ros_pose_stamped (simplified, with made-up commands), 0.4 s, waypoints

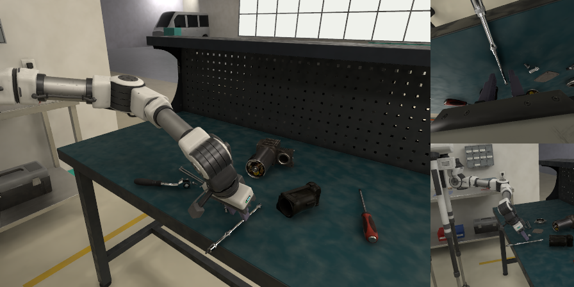R 608 -516 43, 50 0 -87, 1 100 0, 28. Camera 124 -827 478, 72 58 -40, 63 -78 1
pose: {position: {x: 0.6079, y: -0.5159, z: 0.0432}, orientation: {x: 0.006, y: 0.966, z: -0.001, w: 0.257}}
gripper: {position: 0.0276}

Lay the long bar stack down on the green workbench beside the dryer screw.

pose: {position: {x: 0.5861, y: -0.4833, z: 0.1139}, orientation: {x: 0.006, y: 0.966, z: 0.000, w: 0.257}}
